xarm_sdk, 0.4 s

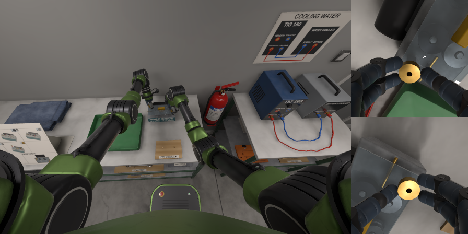R 649 25 961, -7 -5 -100, -79 -60 9, 23, tips 0 -22 145, 12 18 146, -12 17 145. L 696 190 963, 7 4 -100, -89 -45 -8, 22, tips 0 22 144, 12 -17 145, -12 -17 146. Base. Head 0 57. Camera 106 1 1720, 54 0 -84, 0 -100 0
right.set_servo_cartesian([648.6, 24.5, 961.5, 175.0, 0.0, -52.9])
right.set_gripper_position(155)
right.move_thumb(0.0, -22.3, 144.8)
right.move_index(11.5, 18.2, 145.5)
right.move_middle(-11.5, 17.5, 145.2)
left.set_servo_cartesian([696.4, 190.0, 963.0, -175.5, 0.1, -63.2])
left.set_gripper_position(151)
left.move_thumb(0.0, 22.4, 144.4)
left.move_index(11.5, -16.8, 145.4)
left.move_middle(-11.5, -17.4, 145.7)
base.move(0.0, 0.0, 0.0)
head.move(0.0, 57.1)

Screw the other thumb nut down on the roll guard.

right.set_servo_cartesian([647.6, 23.9, 963.3, 174.9, 0.1, -6.8])
right.set_gripper_position(160)
right.move_thumb(0.0, -21.9, 144.5)
right.move_index(11.5, 19.5, 145.5)
right.move_middle(-11.5, 19.0, 145.3)
left.set_servo_cartesian([695.4, 189.5, 964.9, -175.1, 0.4, -17.3])
left.set_gripper_position(180)
left.move_thumb(0.0, 23.2, 144.4)
left.move_index(11.5, -21.4, 146.0)
left.move_middle(-11.5, -21.6, 145.8)
base.move(0.0, -0.1, 0.0)
head.move(-0.1, 57.0)
